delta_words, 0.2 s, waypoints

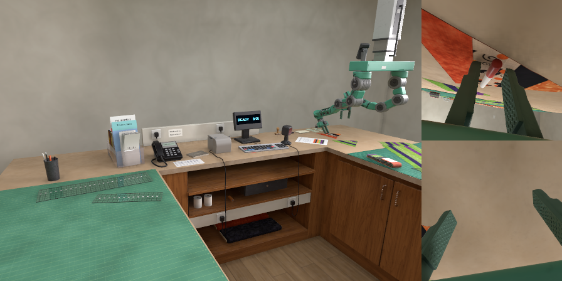R 1478 544 3026, 0 100 0, 92 0 39, 104. L 1225 680 2844, 26 75 -62, 92 0 38, 28. Base. Camera 688, 0 26 97, 100 0 0

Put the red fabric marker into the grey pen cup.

L down 1 near 1 tipaway 1 close 10 B500500500
